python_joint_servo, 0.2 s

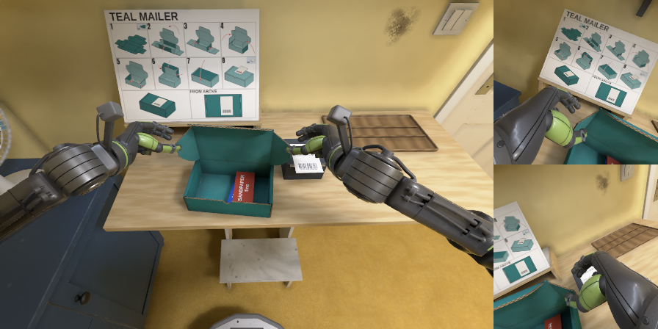R joints 43 48 -50 134 16 -77 124, 494 -119 1044, 50 65 -58, 79 -61 0, 40, tips 15 19 124, 23 75 125, 6 74 125, -10 41 66, -21 40 59. L joints 34 60 -37 131 27 -61 115, 501 184 1043, 45 -67 -59, -83 -56 0, 40, tips 15 -19 124, 24 -75 125, 6 -74 126, -10 -41 66, -21 -40 59. Torso joints 445. Base. Head 0 49. Camera 99 1 1411, 66 0 -75, 0 -100 0
right.servo_j([0.745, 0.834, -0.868, 2.337, 0.271, -1.338, 2.164])
right.gripper.move(0.040)
right.move_thumb(0.015, 0.019, 0.124)
right.move_index(0.023, 0.075, 0.125)
right.move_middle(0.006, 0.074, 0.125)
right.move_ring(-0.010, 0.041, 0.066)
right.move_little(-0.021, 0.040, 0.059)
left.servo_j([0.587, 1.041, -0.650, 2.289, 0.473, -1.066, 2.012])
left.gripper.move(0.040)
left.move_thumb(0.015, -0.019, 0.124)
left.move_index(0.024, -0.075, 0.125)
left.move_middle(0.006, -0.074, 0.126)
left.move_ring(-0.010, -0.041, 0.066)
left.move_little(-0.021, -0.040, 0.059)
torso.move(0.445)
base.move(0.000, 0.000, 0.000)
head.move(0.000, 0.849)

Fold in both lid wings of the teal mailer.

right.servo_j([0.782, 0.922, -0.843, 2.266, 0.473, -1.147, 2.012])
right.move_thumb(0.015, 0.020, 0.124)
right.move_little(-0.021, 0.039, 0.060)
left.servo_j([0.661, 1.103, -0.675, 2.189, 0.711, -0.917, 1.792])
